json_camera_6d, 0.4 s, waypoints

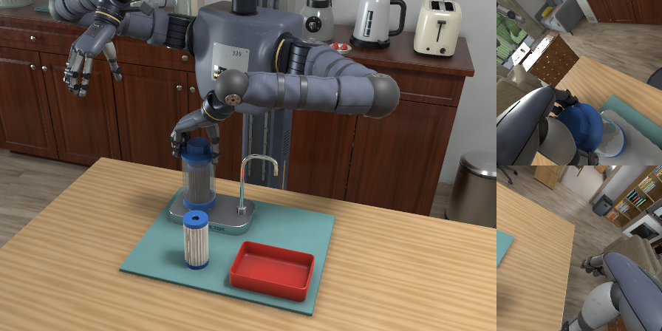R -347 -193 1182, -3 86 51, -54 42 -73, 96, tips 15 -12 123, 21 106 124, 4 106 125, -13 107 122, -28 104 102. L -113 -26 1171, -2 86 51, 83 30 -48, 74, tips 15 -3 125, 22 -92 125, 4 -91 126, -13 -86 122, -27 -84 111. Camera 760, 3 -86 -51
{"right": {"position": [-0.347, -0.193, 1.182], "rotation": [0.842, 0.296, -0.451, -0.539, 0.420, -0.731], "gripper": 0.096, "thumb": [0.015, -0.012, 0.123], "index": [0.021, 0.106, 0.124], "middle": [0.004, 0.106, 0.125], "ring": [-0.013, 0.107, 0.122], "little": [-0.028, 0.104, 0.102]}, "left": {"position": [-0.113, -0.026, 1.171], "rotation": [0.562, -0.409, 0.719, 0.827, 0.300, -0.475], "gripper": 0.074, "thumb": [0.015, -0.003, 0.125], "index": [0.022, -0.092, 0.125], "middle": [0.004, -0.091, 0.126], "ring": [-0.013, -0.086, 0.122], "little": [-0.027, -0.084, 0.111]}}

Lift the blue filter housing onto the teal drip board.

{"right": {"position": [-0.347, -0.193, 1.182], "rotation": [0.841, 0.298, -0.452, -0.540, 0.418, -0.730], "gripper": 0.096, "thumb": [0.015, -0.012, 0.123], "index": [0.021, 0.106, 0.124], "middle": [0.004, 0.106, 0.125], "ring": [-0.013, 0.107, 0.122], "little": [-0.028, 0.104, 0.102]}, "left": {"position": [-0.114, -0.028, 1.172], "rotation": [-0.143, -0.511, 0.848, 0.989, -0.050, 0.137], "gripper": 0.056, "thumb": [0.018, -0.046, 0.117], "index": [0.020, -0.066, 0.124], "middle": [0.004, -0.078, 0.124], "ring": [-0.013, -0.086, 0.122], "little": [-0.028, -0.089, 0.110]}}
